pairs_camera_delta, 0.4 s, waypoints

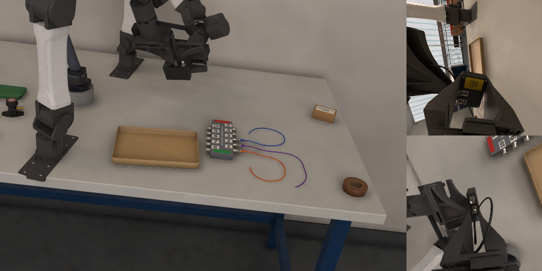R -85 -222 1364, 19 64 75, -25 77 -59, 17. L -102 -193 1414, -31 76 -57, 17 63 75, 49. Camera 693, 11 -85 -51

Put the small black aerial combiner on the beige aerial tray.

R: position x=+0 y=+1 z=+0 rotation rx=-0.2 ry=-0.8 rz=-1.0 grip=-1 | L: position x=+0 y=+0 z=+0 rotation rx=+0.0 ry=+0.1 rz=+0.0 grip=-5
